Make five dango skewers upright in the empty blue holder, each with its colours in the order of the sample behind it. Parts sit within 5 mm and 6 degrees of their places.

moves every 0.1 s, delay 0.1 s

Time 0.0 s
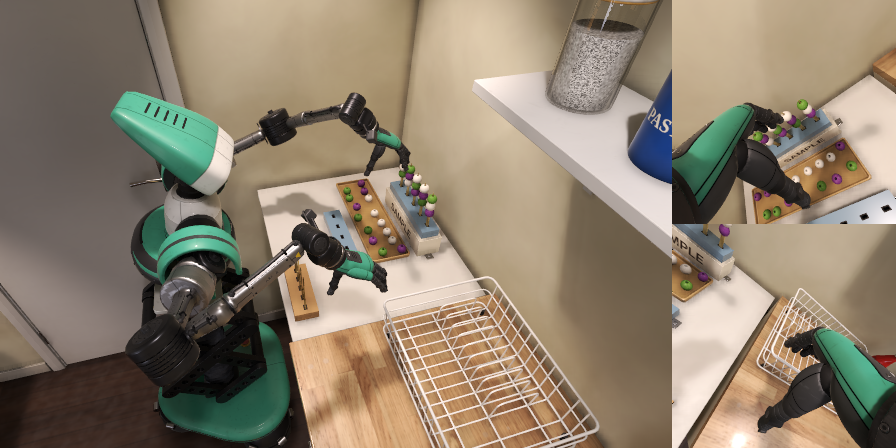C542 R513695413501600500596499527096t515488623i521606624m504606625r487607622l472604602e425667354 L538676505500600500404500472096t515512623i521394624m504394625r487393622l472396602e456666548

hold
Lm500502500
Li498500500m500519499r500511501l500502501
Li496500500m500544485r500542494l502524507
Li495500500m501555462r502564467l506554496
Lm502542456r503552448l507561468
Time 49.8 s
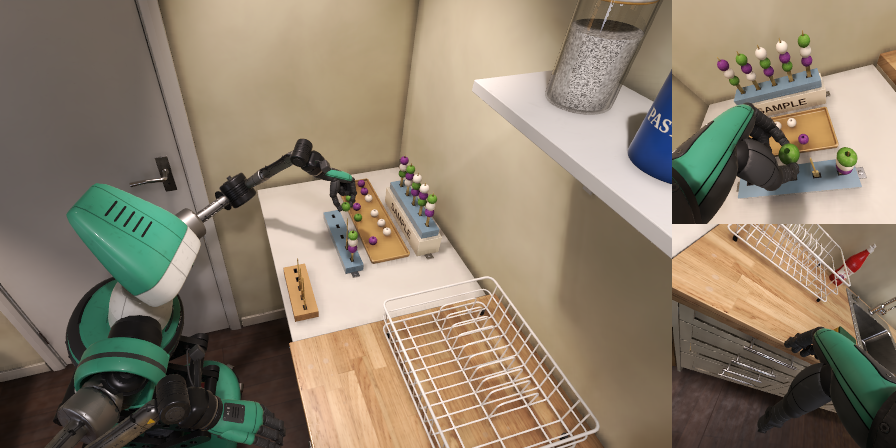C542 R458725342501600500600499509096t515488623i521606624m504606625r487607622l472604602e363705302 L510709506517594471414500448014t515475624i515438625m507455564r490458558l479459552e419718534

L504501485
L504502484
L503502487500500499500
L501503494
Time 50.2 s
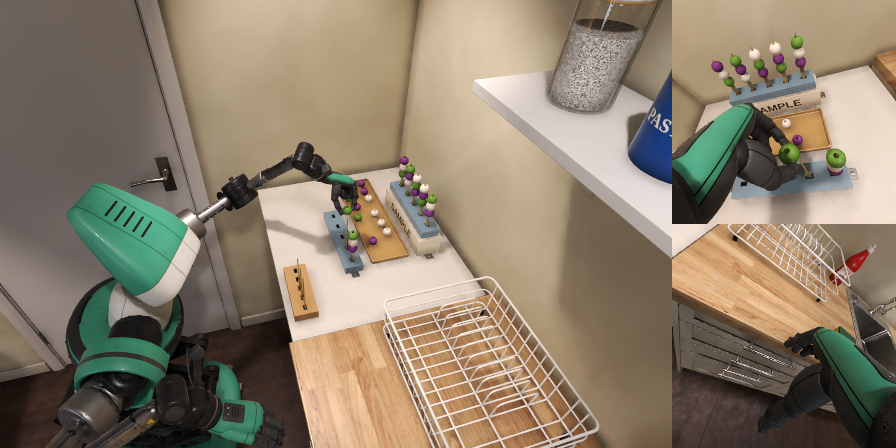C542 R458725342501600500600499509096t515488623i521606624m504606625r487607622l472604602e363705302 L511710502517594471414500449014t515475624i515438625m507455564r490458558l479459552e421718532

L500504498
L500505500
L500506500
L500510500
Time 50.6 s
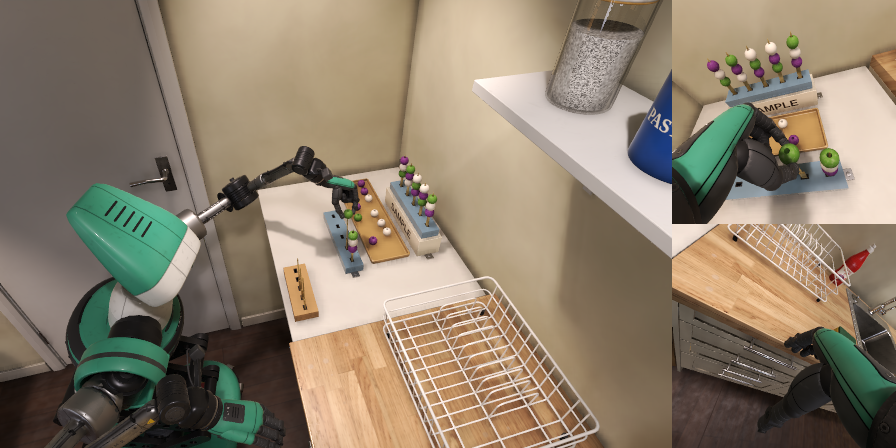C542 R458725342501600500600499509096t515488623i521606624m504606625r487607622l472604602e363705302 L511712500518594471414501449014t515475624i515438625m507455564r490458558l479459552e422719532

L499516500
L499524500
L500531500
L500534501e489514510
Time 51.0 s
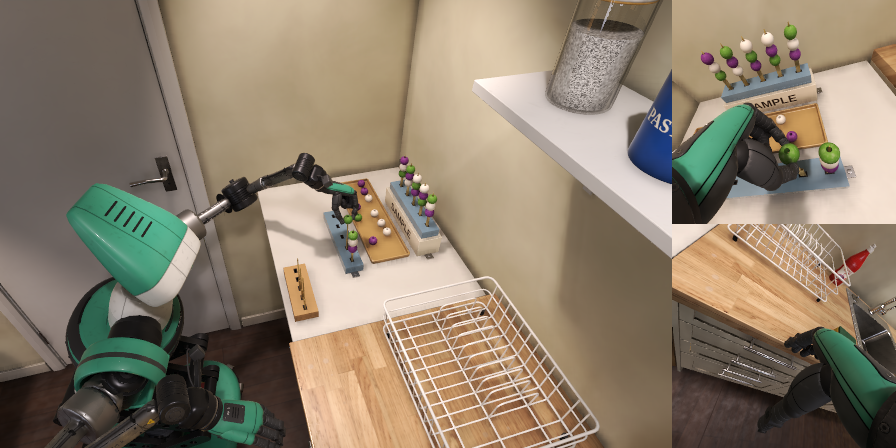C542 R458725342501600500600499509096t515488623i521606624m504606625r487607622l472604602e363705302 L511718499518594471414501449014t515475624i515438625m507455564r490458558l479459552e420723534

L500533500e490511509
L499526500
L500518500
L500509500
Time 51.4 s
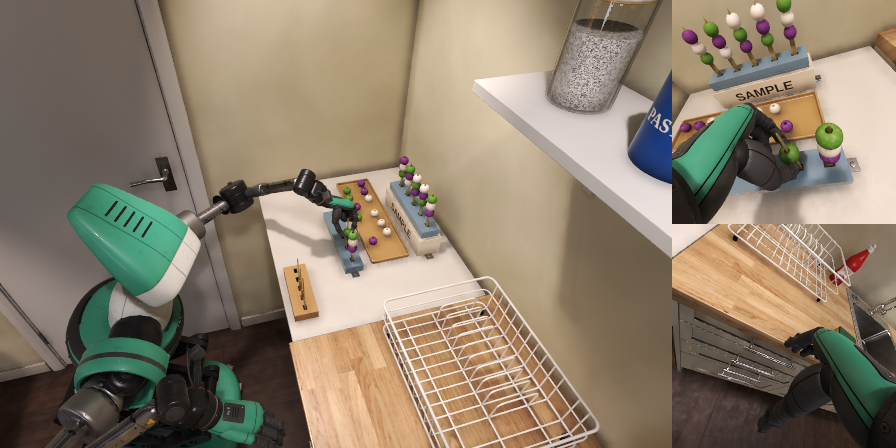C542 R458725342501600500600499509096t515488623i521606624m504606625r487607622l472604602e363706302 L511732500518594471414501448014t515475624i515438625m507455564r490458558l479459552e416728538

hold
hold
hold
L500500500t501496499i500503499
L500501500t500499500i500501500
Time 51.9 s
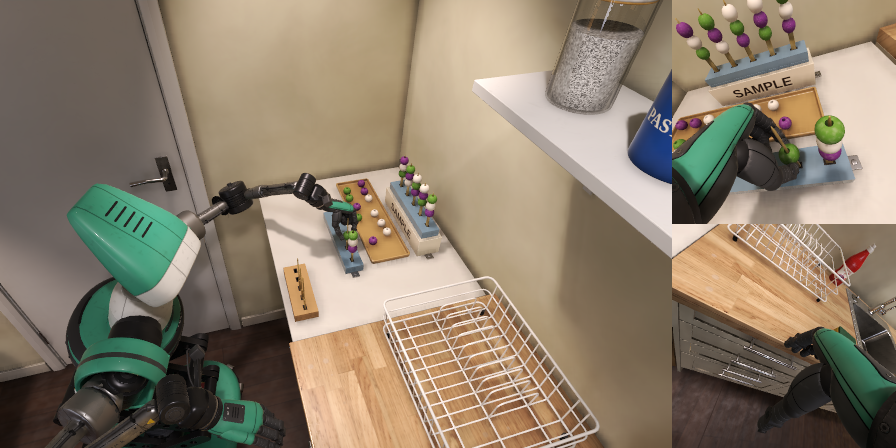C542 R458725342501600500600499509096t515488623i521606624m504606625r487607622l472604602e363706302 L511734500518594471414501449014t515475624i515438625m507455564r490458558l479459552e415729538

Lt500501500i500499500
Lt500502500i500499500
L499498500t500502500i500498500
L498496502t500503500i500497500
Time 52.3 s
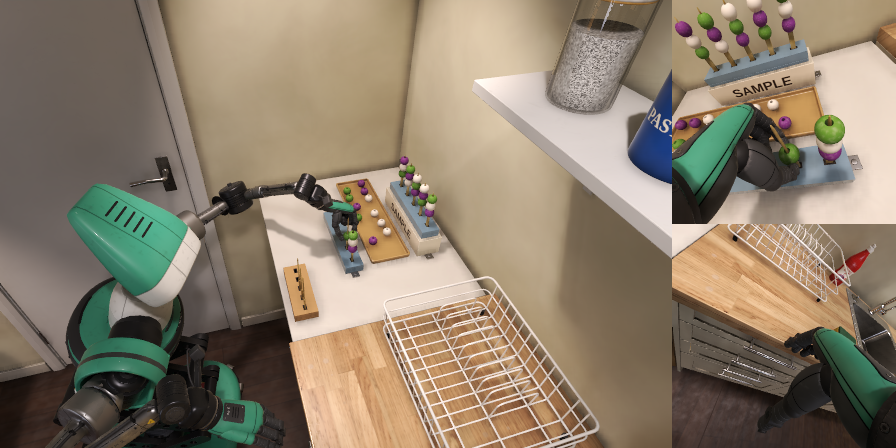C542 R458725342501600500600499509096t515488623i521606624m504606625r487607622l472604602e363706302 L511734500518594471414501449017t515477625i515436626m507455564r490458558l479459552e415729538

L495495508t500507500i500489500m500500502r500500502l500501502
L493494515t500509500i500487500m500499504r500500504l501502503
L497496524499499501500t500506500m500500506r500501503l500502505
L506500530498498502500t500502500m500500506l500501504
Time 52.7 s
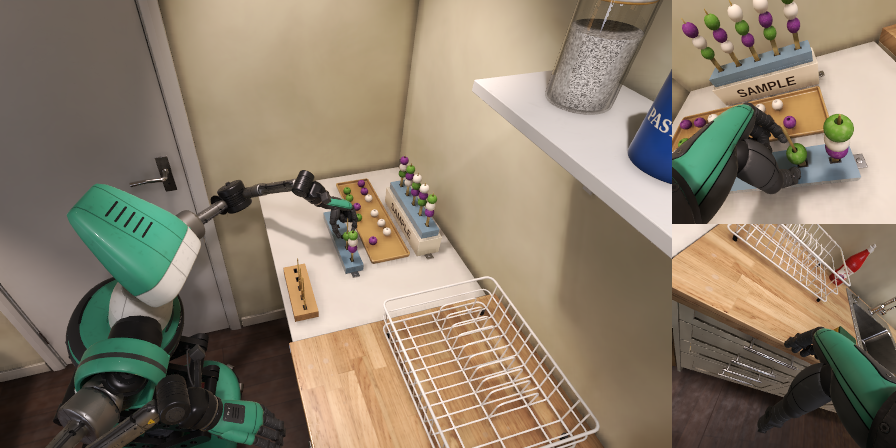C542 R458725342501600500600499509096t515488623i521606624m504606625r487607622l472604602e363706302 L510733502518594471414501448025t515482625i515429626m507455565r490458559l479459553e413729540

L522508529497497504500m500501505r500500502l500500503
L536514522497496505500m500501504r500500502
L543516509498496505500l501500502
L542514498498496504500r500500502
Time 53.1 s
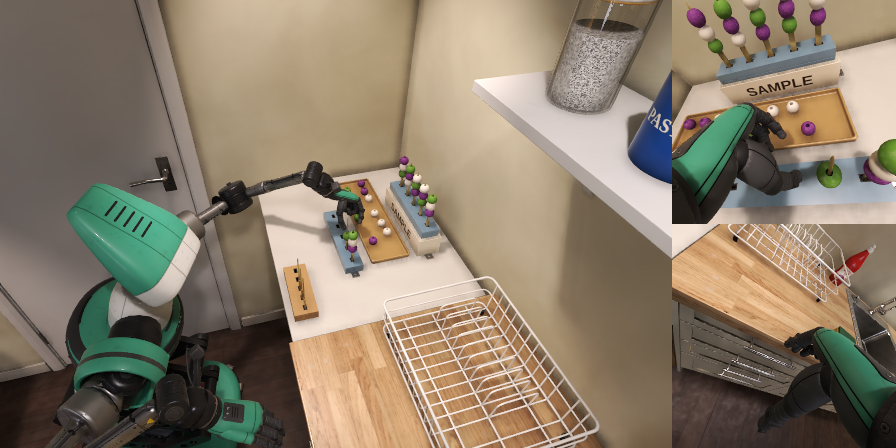C542 R458725342501600500600499509096t515488623i521606624m504606625r487607622l472604602e363706302 L517735514514594468416494445032t515485624i515421626m507456573r490459562l478461558e417729537

L532510493498497503500r500500502l500500501
L521507493499497502500r500500502
L510503496
Lr500501501
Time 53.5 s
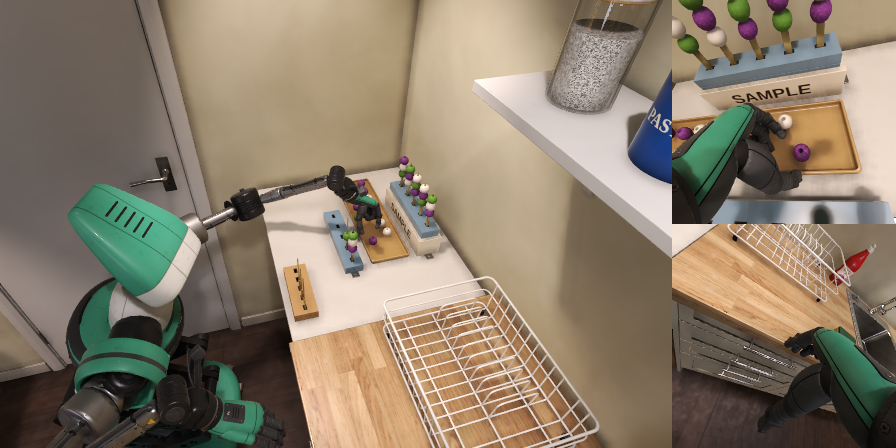C542 R458725342501600500600499509096t515488623i521606624m504606625r487607622l472604602e363706302 L530740513510593466419488443031t515485625i515421626m507456574r490459564l479461559e428727526

L500499500
hold
L500501499t500497500i500503500
L501506498t500495500i500505500e499499501
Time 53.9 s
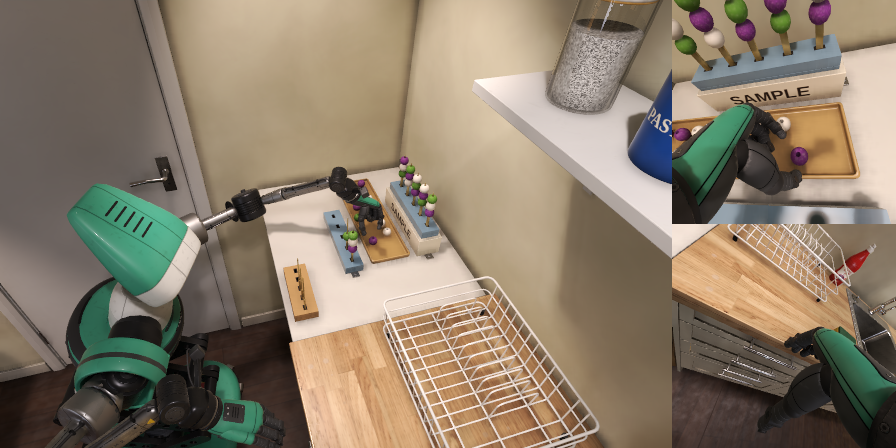C542 R458725342501600500600499509096t515488623i521606624m504606625r487607622l472604602e363706302 L532741512511593466420488441031t515485625i515421626m507456574r490460566l478461560e429727526

L503511496t500495500i500505500
L503515495t500495500i500506500
L503519495t500496500i500506500
L502517498t500496500i500506500
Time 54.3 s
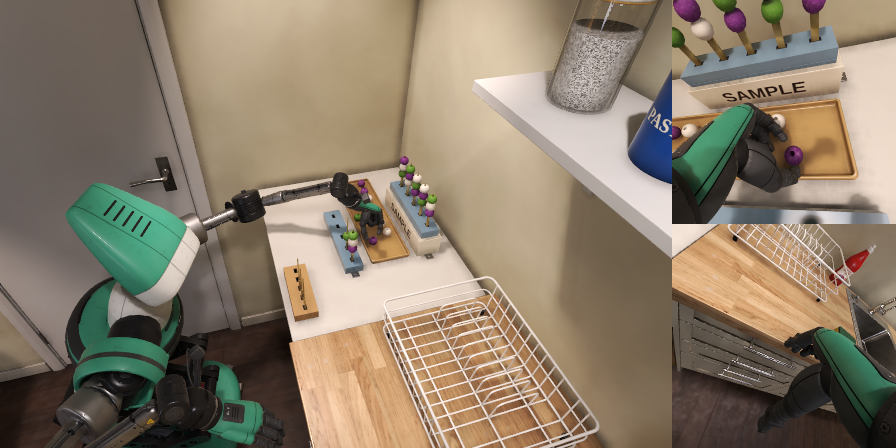C542 R458725342501600500600499509096t515488623i521606624m504606625r487607622l472604602e363705302 L533745511511593466420488442024t515480625i515427626m507456574r490460566l478461560e428728526

L500513500t500496500i500506500
L499507500t500495500i500506500
Lt500495500i500506500
Lt500499500i500502500
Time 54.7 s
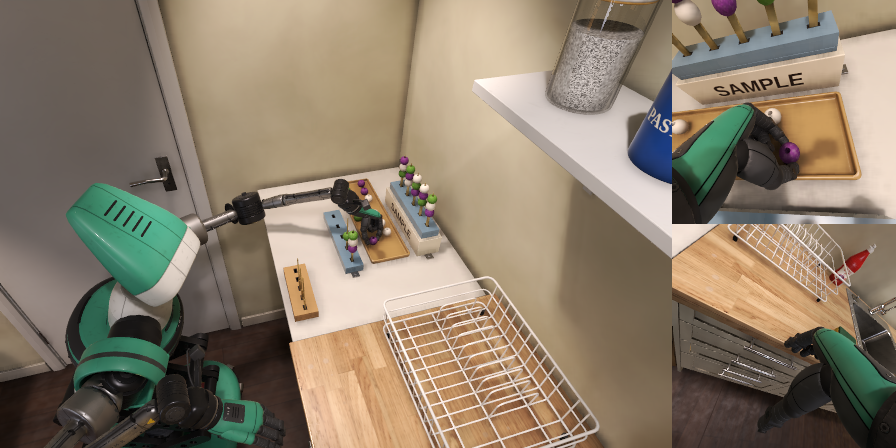C542 R458725342501600500600499509096t515488623i521606624m504606625r487607622l472604602e363705302 L533751511511593466420488441015t515475625i515435626m507456574r490460566l478461560e428731526

Lt500495499i500506498
Lt500492498i501508497m500500497r500500497l501500497
hold
Lt500493499i501506499m500500497r500500497
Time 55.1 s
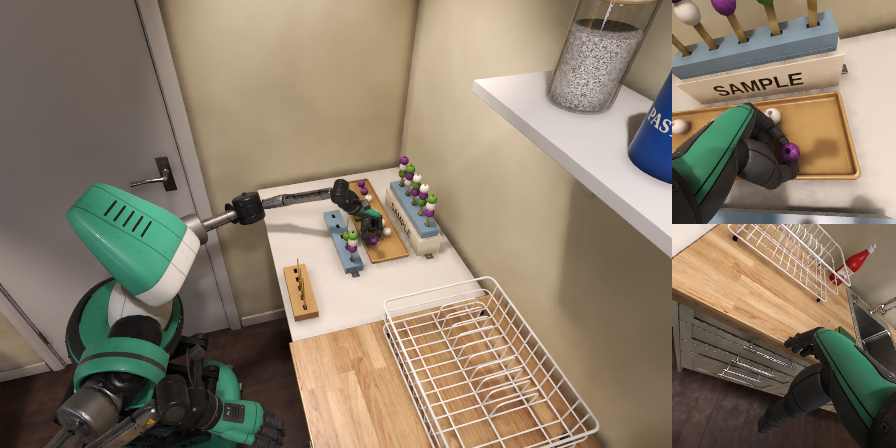C542 R458725342501600500600499509096t515488623i521606624m504606625r487607622l472604602e363705302 L533751510511593466420488441013t515474625i515436625m507456572r490460564l479461558e428731526

L500498500t501495499i501505499m500500497r500500497l500500498
L500490500m500500497r500499498l500499498
L499480500t500495499
L495467499
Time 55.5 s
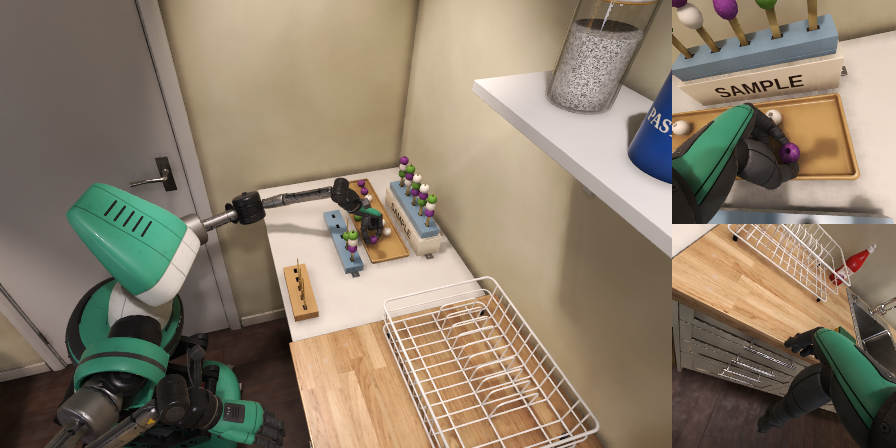C542 R458725342501600500600499509096t515488623i521606624m504606625r487607622l472604602e363705302 L533748510511593466420488441013t515474625i515436625m507456569r491460561l479460555e428730526

L489458498500501500500
L481454496500502500500
L475454495500503500500e493483508
L471455494500503500500e490483510
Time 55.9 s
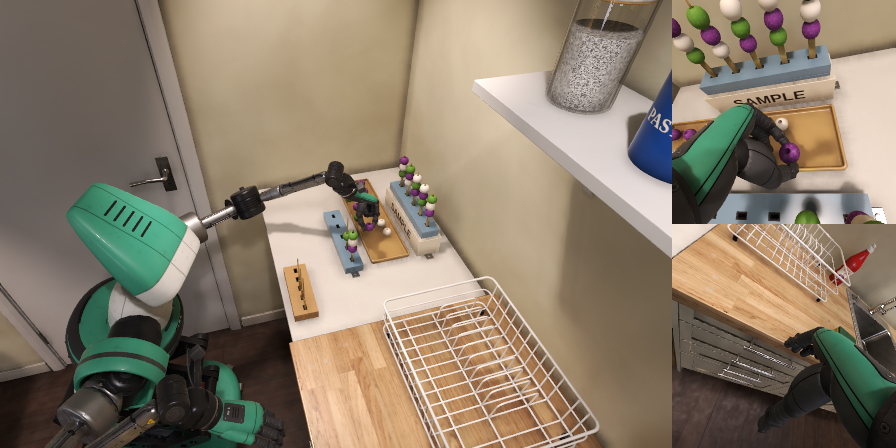C542 R458725342501600500600499509096t515488623i521606624m504606625r487607622l472604602e363705302 L527731509511593466419488443013t515474625i515436625m507456568r491459561l479460555e428724526

L469457494500503500500
L468460493500503500500t501493499r499499499
L468466493500503501500i501507499m500500499l500500499
L472478495500503501500t501492498i501507498r499499498
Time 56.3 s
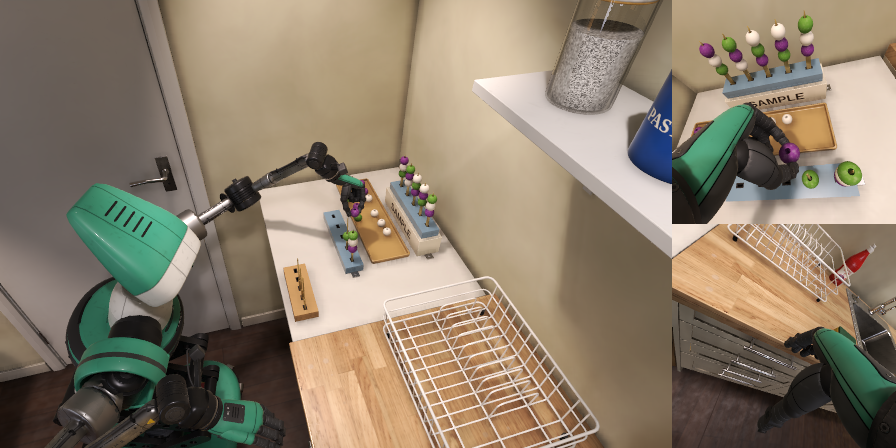C542 R458725342501600500600499509096t515488623i521606624m504606625r487607622l472604602e363705302 L515714506510593466416489446013t515474625i515436625m507456568r490459560l479460555e424718530

L479488496500503501500t501492498i501508498m500500498l500499498
L489496498m500500498r500499498
Lt501493498
Lt500495499i500505499
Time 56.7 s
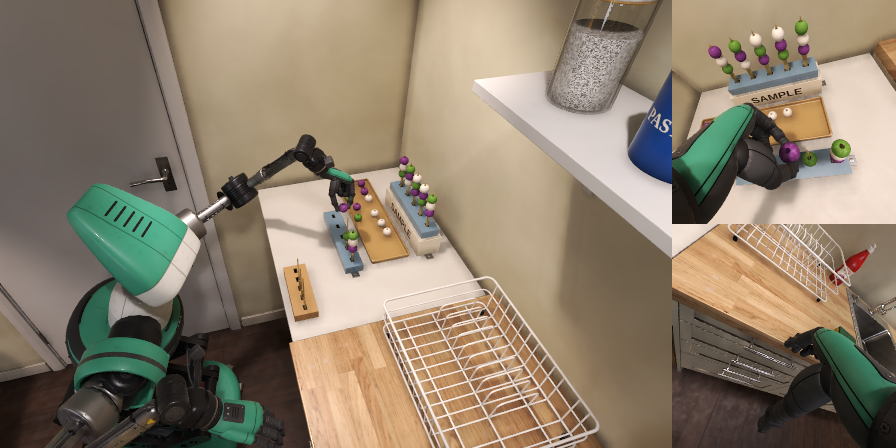C542 R458725342501600500600499509096t515488623i521606624m504606625r487607622l472604602e363705302 L507709505508593465415488449013t515474624i516436626m507456566r490458558l478459553e422717532

Lm499500501r500501501l501501501
L501500499r500501502
L504501494500500499500m500500502
L508502488500500498500
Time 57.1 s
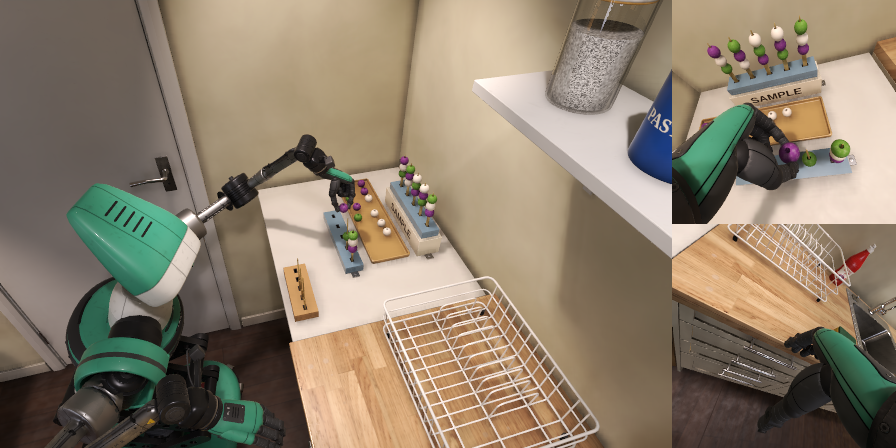C542 R458725342501600500600499509096t515488623i521606624m504606625r487607622l472604602e363705302 L508710504508593465415488449013t515474624i515436626m506456566r490459559l479460554e422717532

L509502487500500498500
L507502490
L503502494
L501504498
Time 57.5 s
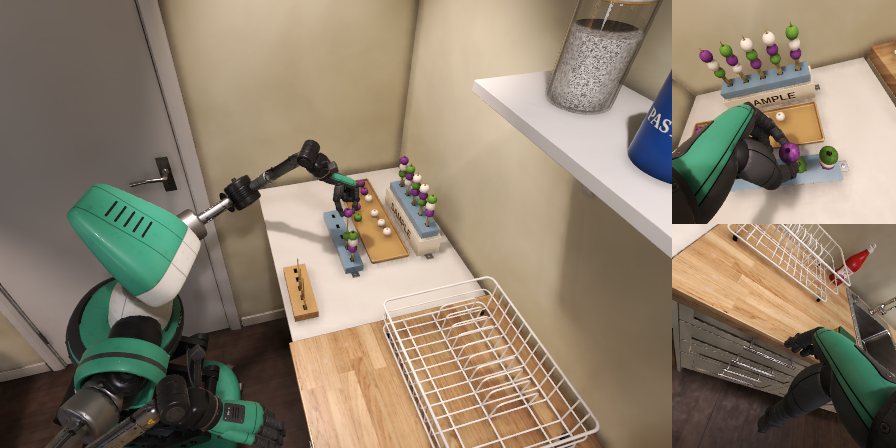C542 R458725342501600500600499509096t515488623i521606624m504606625r487607622l472604602e363705302 L511711500510593465415490449013t515474624i515436626m507456567r490459560l479460554e424717530

L500505500
L499506501
L499510500
L500516500
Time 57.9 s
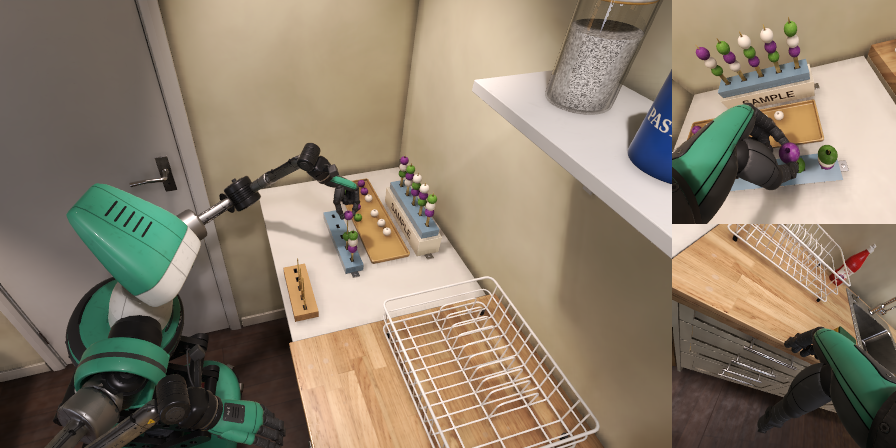C542 R458725342501600500600499509096t515488623i521606624m504606625r487607622l472604602e363705302 L511713500510593465415490449013t515474624i515436626m507456567r490459560l479460554e424718530

L500525500e492511509
L500530501
L499527500
L499520500
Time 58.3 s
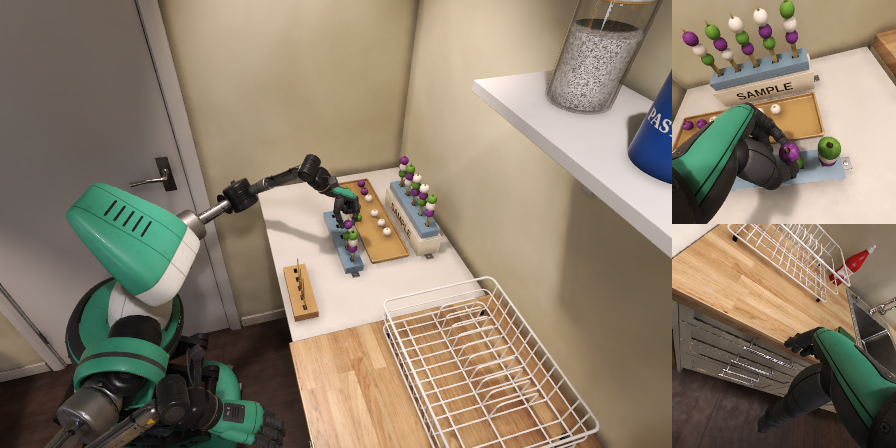C542 R458725342501600500600499509096t515488623i521606624m504606625r487607622l472604602e363705302 L511724500510593465415490449013t515474624i515436626m507456567r490459560l479460554e421723533

L500509500
hold
hold
hold
L499501500t501496499l500500501
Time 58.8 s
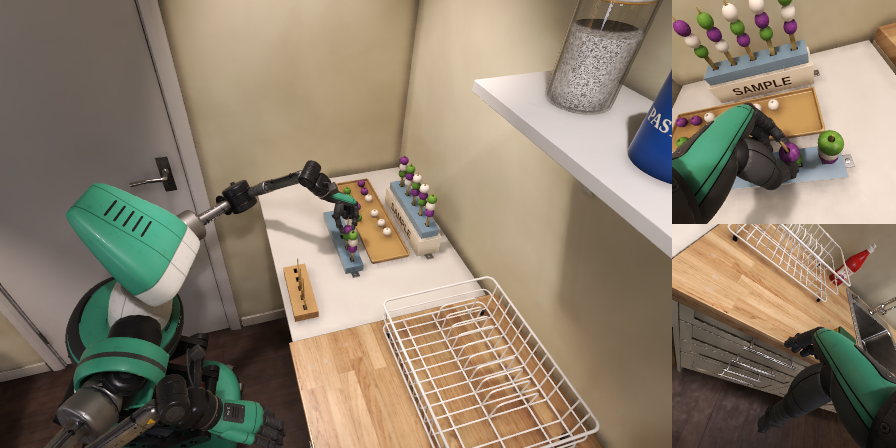C542 R458725342501600500600499509096t515488623i521606624m504606625r487607622l472604602e363705302 L511727500510593465415490449013t515474624i515436626m507456567r490459560l479460554e420725535

Lt500498500i500502500
L500501500t500501500i500499500l500500499
Lt500501500i500499500l500500499
L500498500t500502500i500498500
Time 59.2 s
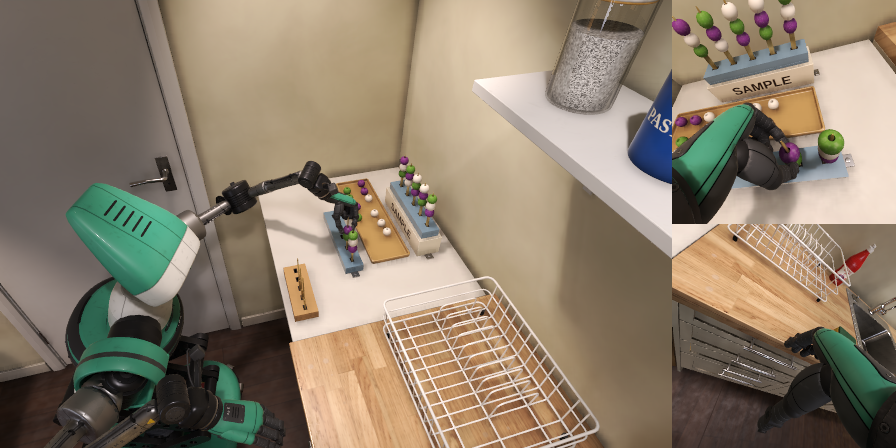C542 R458725342501600500600499509096t515488623i521606624m504606625r487607622l472604602e363705302 L511728500510593465415490449015t515475625i515435626m507456568r490459560l478460554e419726535

L498496502t500502500i500498500
L495494509t500504500i500495500l501500501
L493494516t500509500i500489499m500500502r500500502l501501502
L500494522501498498500t500509500i500489499m500500505l501502503
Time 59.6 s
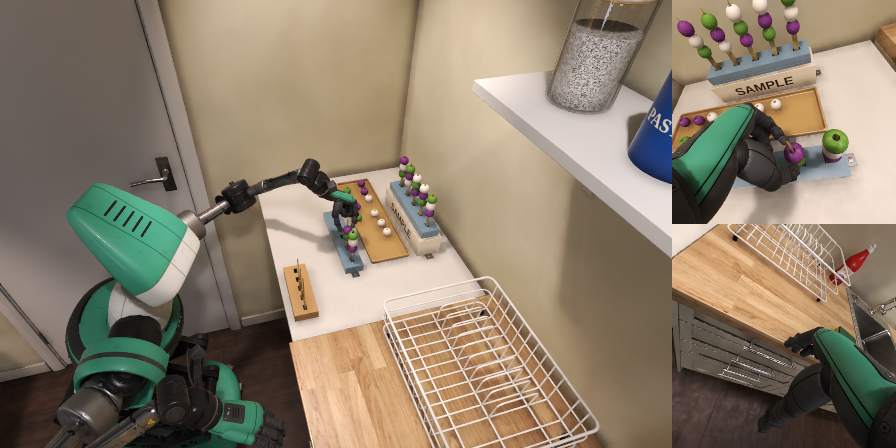C542 R458725342501600500600499509096t515488623i521606624m504606625r487607622l472604602e363705302 L510726502510593465415490449020t515478624i515431626m507456568r490459560l479460554e419725536

L511496525503497497500t500506500r500500502
L528502524504495495500t500502500m499500504r500500502l500500502
L542509521505494494500r500500502l500500502
L548517519505494493500r500500502
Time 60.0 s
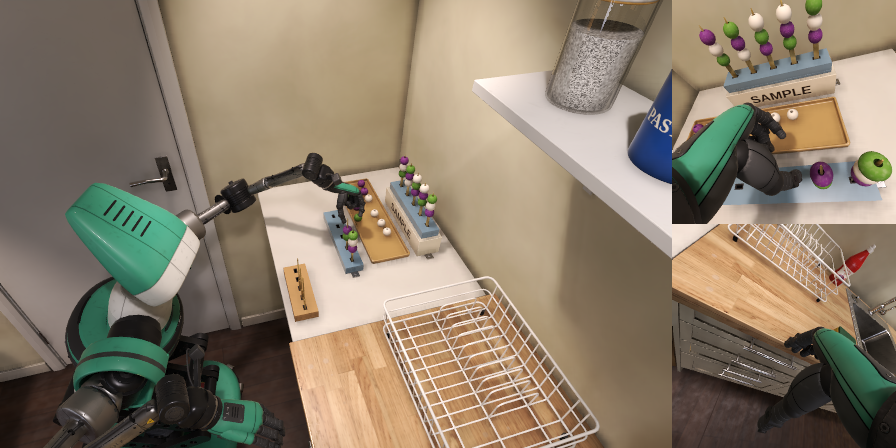C542 R458725342501600500600499509096t515488623i521606624m504606625r487607622l472604602e363705302 L517726512516594470417496444032t515485624i515421625m506456573r490459563l479462557e419725536

L547521517505494493500m500500501r500500502l500500502e516501484
L543525517505493493500
L539525515505494493500r500501501l500499501
L530522511504495495500r500501501
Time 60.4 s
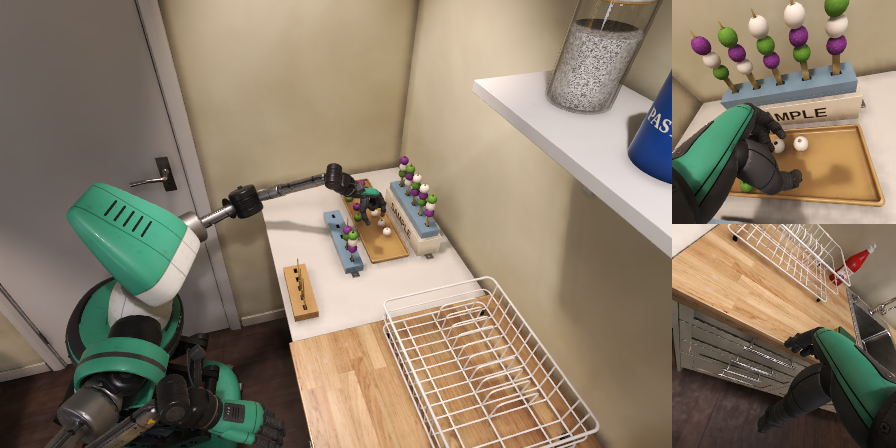C542 R458725342501600500600499509096t515488623i521606624m504606625r487607622l472604602e363705302 L536735520526594478422507437032t515485625i515421625m506456574r490459565l478462559e426725529

L520515507503497496500
L510507504
hold
hold
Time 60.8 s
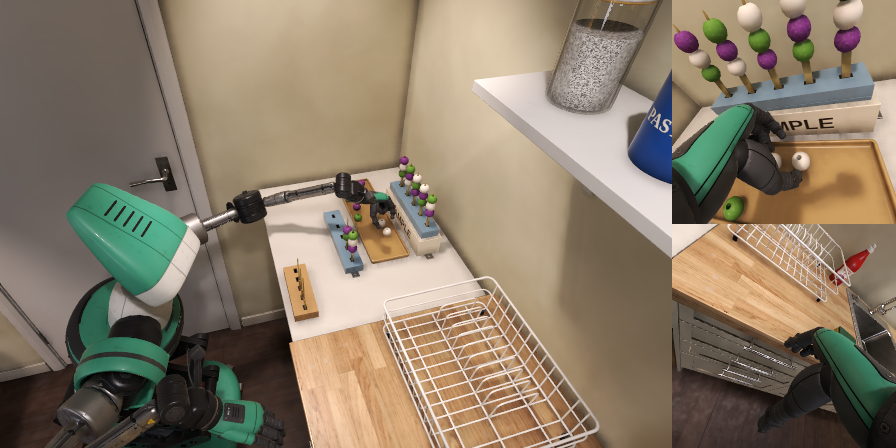C542 R458725342501600500600499509096t515488623i521606624m504606625r487607622l472604602e363705302 L544741523531593482425513435032t515485625i515421625m506456574r490460566l478461560e430727524

hold
L501506498t500497500i500503500
L503512496t500495500i500505500
L504517495t500495500
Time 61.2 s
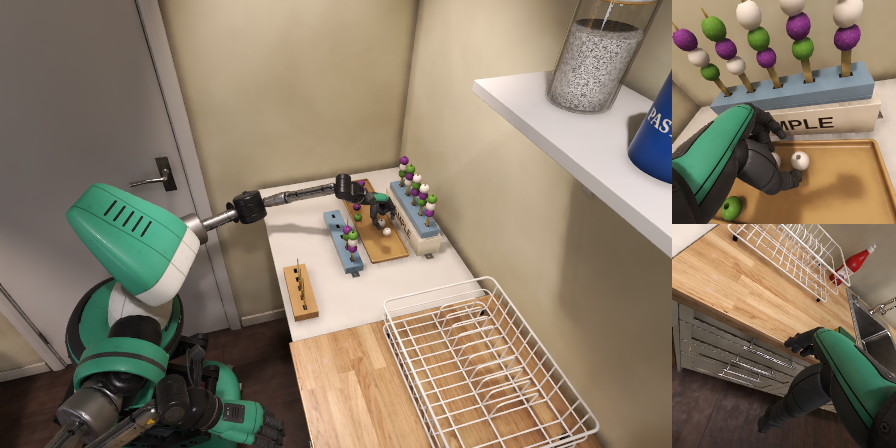C542 R458725342501600500600499509096t515488623i521606624m504606625r487607622l472604602e363705302 L544741523531593482425513435031t515485625i515422625m506456574r490460566l478461560e430728524

L503518496t500495500i500504500
L501517497t500496500i500504500
L500513499t500496500i500504500
L500507500t500496500i500504500
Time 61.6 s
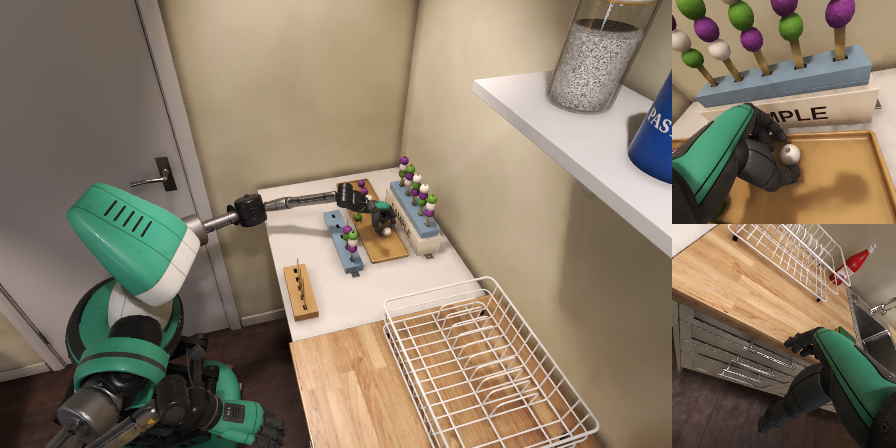C542 R458725342501600500600499509096t515488623i521606624m504606625r487607622l472604602e363705302 L545749521531593483425513435022t515479625i515427625m506456574r490460566l478461560e430731524

Lt500495500i500504500
Lt500495500i500504500
Lt500495500i500504500
Lt500495500i500504500
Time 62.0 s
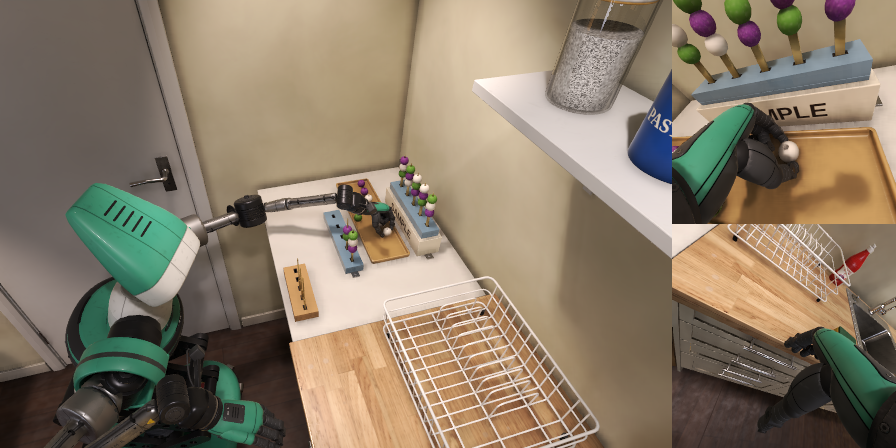C542 R458725342501600500600499509096t515488623i521606624m504606625r487607622l472604602e363705302 L545750521531593482425513435015t515474625i515431625m506456574r490460566l478461560e430732524

Lt500497499i500502499
Lt500493498i501507498m500500497r500500498l501500498
L500499500r500500497
L500491500t500495499i500505499m500500497l501500497
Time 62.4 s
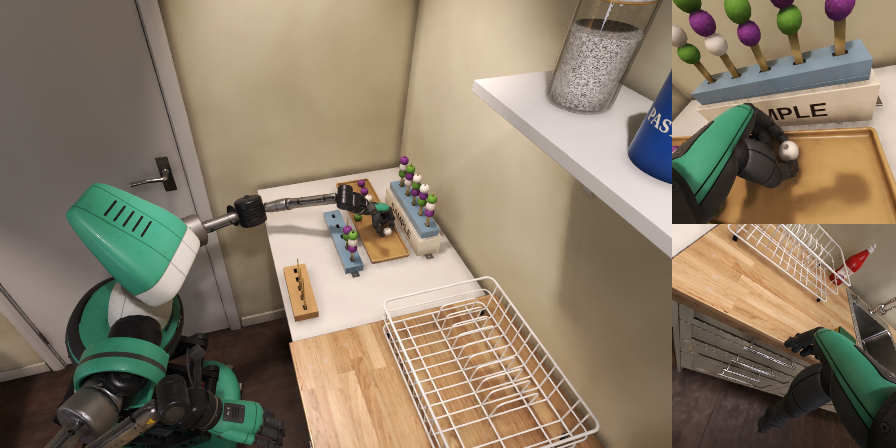C542 R458725342501600500600499509096t515488623i521606624m504606625r487607622l472604602e363705302 L545750521531593483425513435013t515472624i515432625m506456574r490460566l479461559e430732524

L499481500t500497499i500504499m500500497r500500497
L494469497m500500497l500500498
L487463494500502500500r500499498l500499498e496486506
L476462491500503500500t501496499e489487515
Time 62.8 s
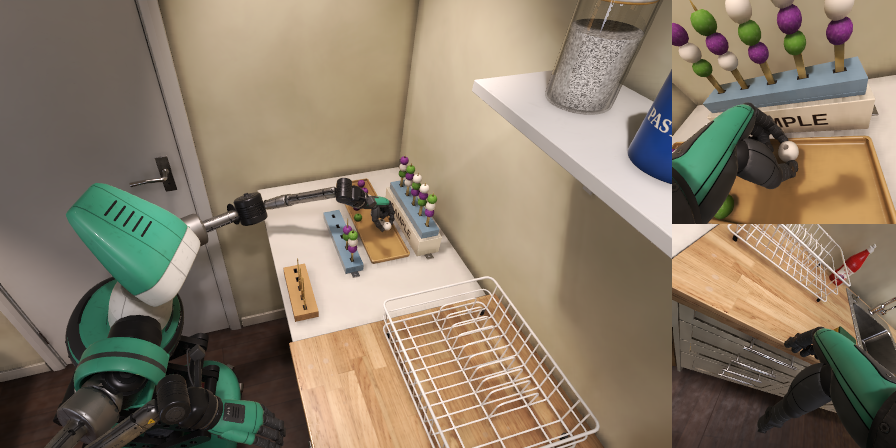C542 R458725342501600500600499509096t515488623i521606624m504606625r487607622l472604602e363705302 L544742520531593482425513435013t515472624i515433625m506456569r490460562l479461556e430729523

L468465489500504500500
L463467486500505500500
L462467485499506501500t501495499m500500499r500499499
L462468484499506501500t501494499i501505499
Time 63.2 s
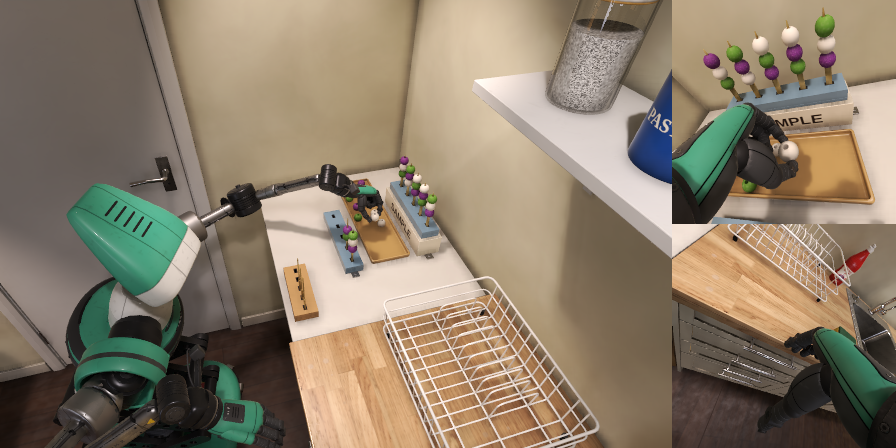C542 R458725342501600500600499509096t515488623i521606624m504606625r487607622l472604602e363705302 L531727515531593481421513440013t515472624i515433625m506456568r490459561l479460555e424725530

L462468484500506501500m500500498r500499498l500500499
L463470485500505501500t501493499i501506499l500499498
L467473487500505500500m500499498r499499498e487490510
L475479490500504500500e492491506
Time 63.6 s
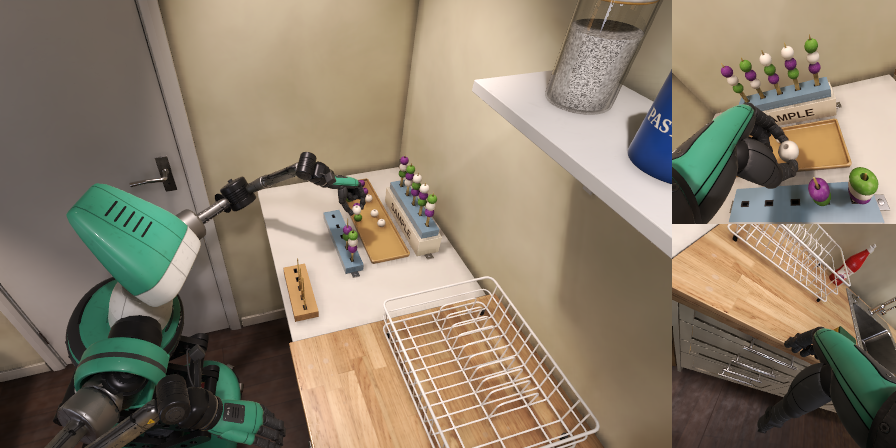C542 R458725342501600500600499509096t515488623i521606624m504606625r487607622l472604602e363705302 L515714508529593478417513446012t515472624i516433625m506456566r490458559l478459553e419723536

L483486494499503501500i500507499m500499498l500500499
L491493497t500495499i500506499m500500499r500500499
Lt500497499i500504499m500501501r500501500l501500500
Lm500501502r500501501l501501501
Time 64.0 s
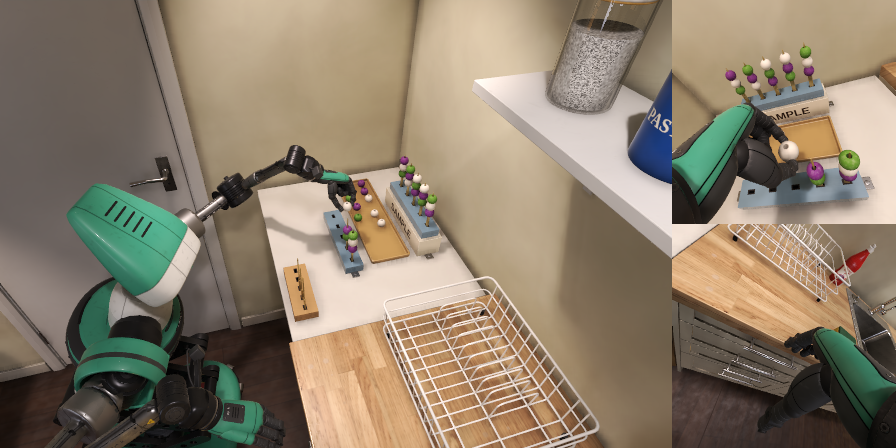C542 R458725342501600500600499509096t515488623i521606624m504606625r487607622l472604602e363705302 L509709506528593477415513449012t515471624i515433625m506455565r490458558l478459552e416720538

Lr500501502l501501502
L500499498t501496499m500500502
L501500491
L502501484499500499500
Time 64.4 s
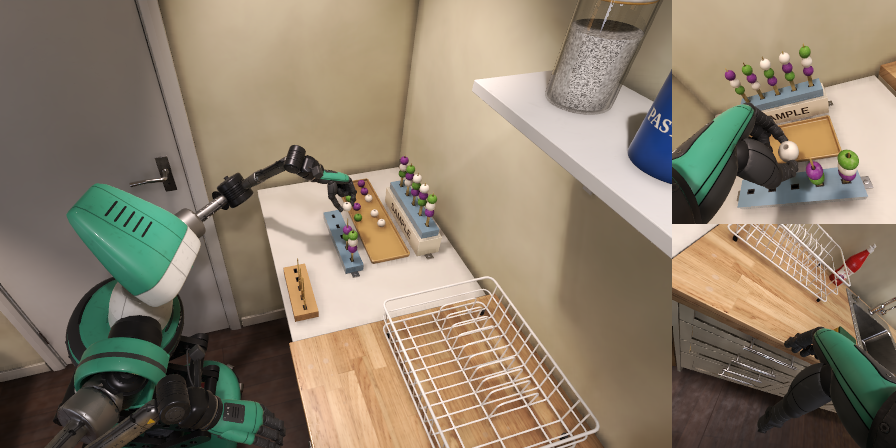C542 R458725342501600500600499509096t515488623i521606624m504606625r487607622l472604602e363705302 L509709505528593476415512449013t515472624i515433625m506456567r490459560l479460554e416720537

L502501483
L501501487
L500503493
L500504498
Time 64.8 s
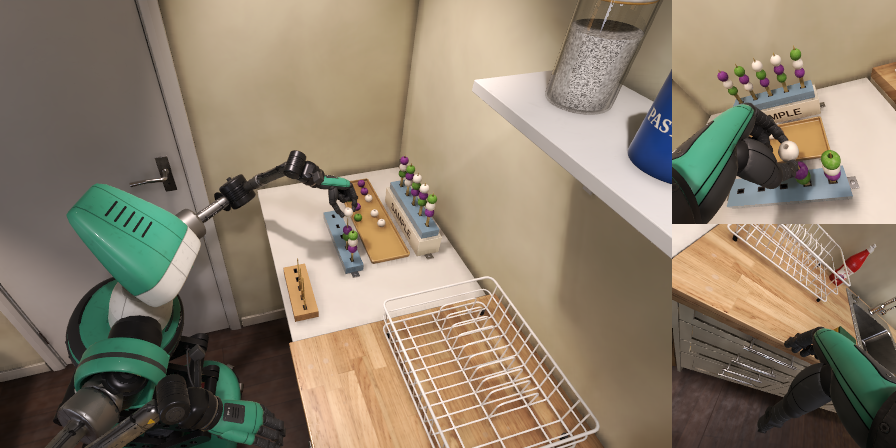C542 R458725342501600500600499509096t515488623i521606624m504606625r487607622l472604602e363705302 L510710499528593476415513449013t515472624i515433625m506456568r490459560l479460554e418721536

L500505500
L500506500
L499511500
L499516500
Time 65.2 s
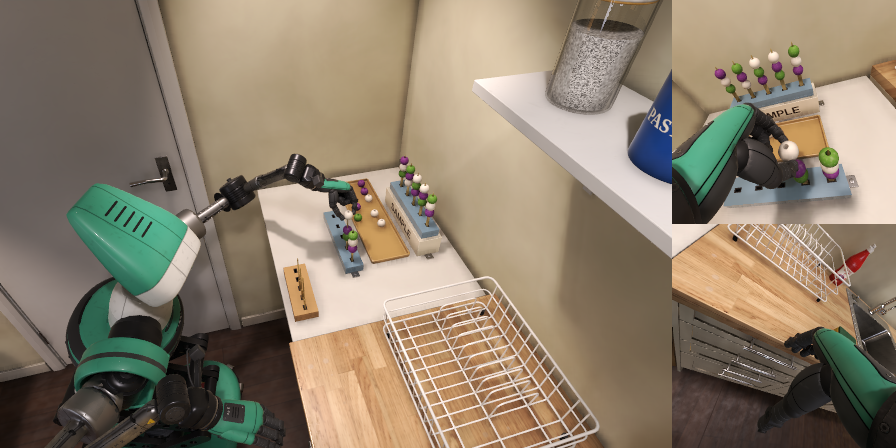C542 R458725342501600500600499509096t515488623i521606624m504606625r487607622l472604602e363705302 L510713499528593476415513449013t515472624i515433625m506456568r490459560l479460554e418722536

L500519500
L500517500
L499510500
L499503500
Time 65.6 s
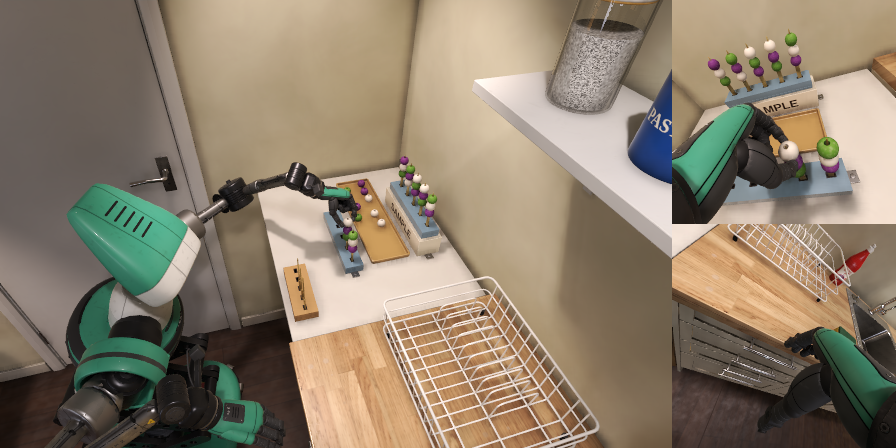C542 R458725342501600500600499509096t515488623i521606624m504606625r487607622l472604602e363705302 L510720499528593476415513449013t515472624i515433625m506456568r490459560l479460554e416725538

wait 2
L500500500t500498500i500502500
L500501500t501500500i500501500
L500501500t500501500i500499500
Lt500502500i500498500
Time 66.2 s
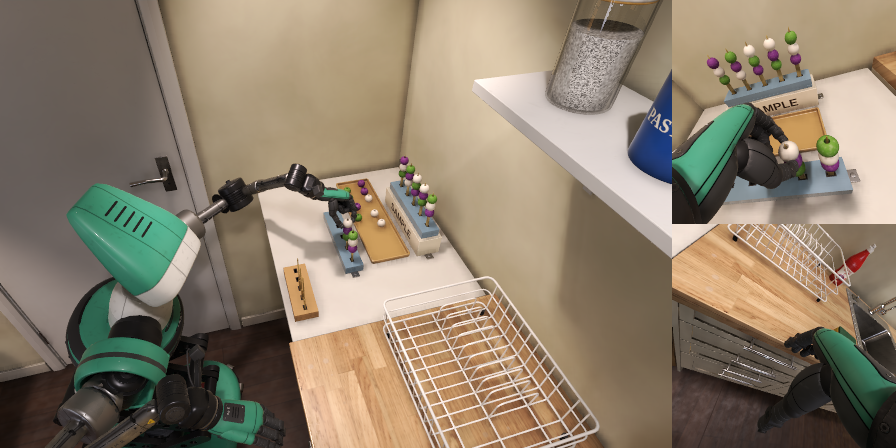C542 R458725342501600500600499509096t515488623i521606624m504606625r487607622l472604602e363705302 L510720499528593476415513449013t515473624i515432625m506456568r490459560l479460554e416726538

L500498500t500502500i500498500
L499496502t500503500i500497500
L494494509t500504500i500499500m500500502r500500502l500500502
L489494515i500499500r500500503l500501503
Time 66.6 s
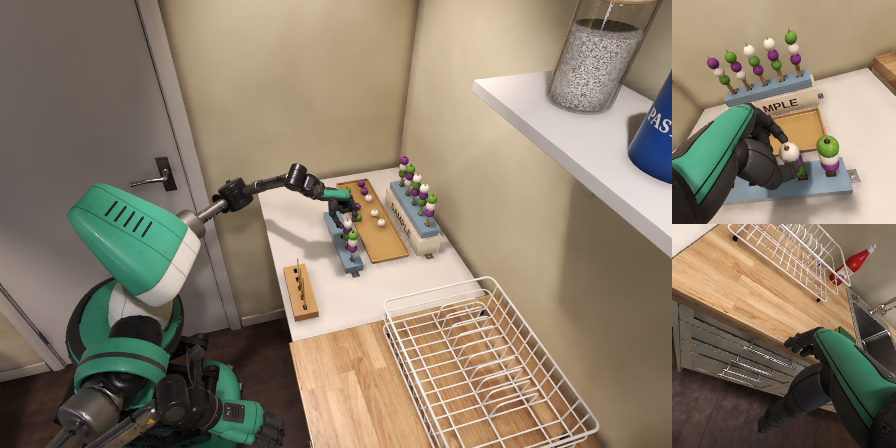C542 R458725342501600500600499509096t515488623i521606624m504606625r487607622l472604602e363705302 L510720499528593476415513449017t515475624i515430625m506456568r490459560l479460554e416726538

L480496511500502501500m500500505r500499503l500502503e481498513
L471500502499504502500m500500502r500500502l501501503
L464505487499505502500m500500502r500500502
L461511474499507503500m500500502
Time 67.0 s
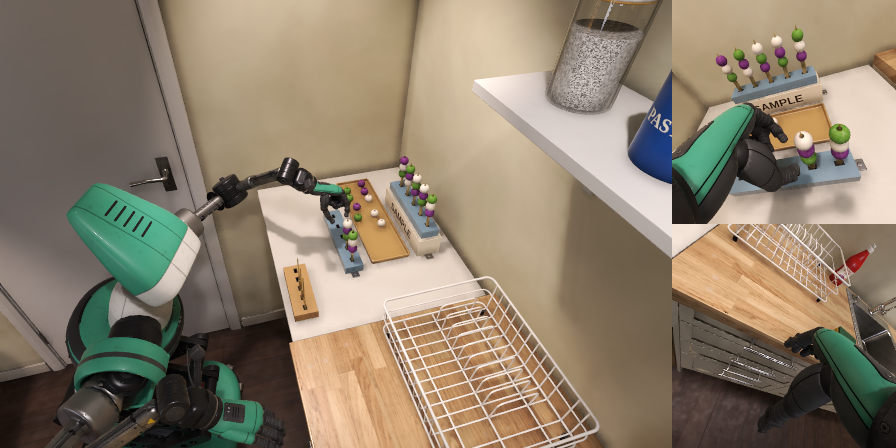C542 R458725342501600500600499509096t515488623i521606624m504606625r487607622l472604602e363705302 L502719503527593475414512451020t515478624i515429625m506456572r490458563l479462558e409725543

L461513465499508504500r500500502l500500501
L463514460499508504500m500500502r500501501
L468514457499509504500r500501501
L471514455499509505500r500501501
